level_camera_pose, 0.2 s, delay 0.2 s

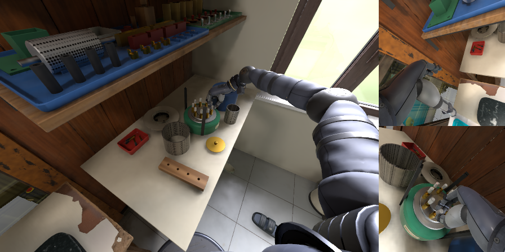R 124 451 586, -12 99 1, -96 -12 27, 5, tips 14 36 124, 24 56 126, 6 55 125, -10 43 56, -22 42 51. L -446 161 69, 0 100 0, 23 0 -97, 96, tips 15 12 123, 21 -106 124, 4 -106 125, -13 -107 122, -28 -104 102. Base. Head -13 46. Camera 592, 0 72 70, 100 0 0
R531613397488599501404488527005t500500500i500500500m500500500r500500500l500500500 L388540267500600500523500403096t500500500i500500500m500500500r500500500l500500500 B500500500 E500500

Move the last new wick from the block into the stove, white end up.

R531612397488599501404488527022t501492500i500510500m500511500r500499504l500498502 E501500
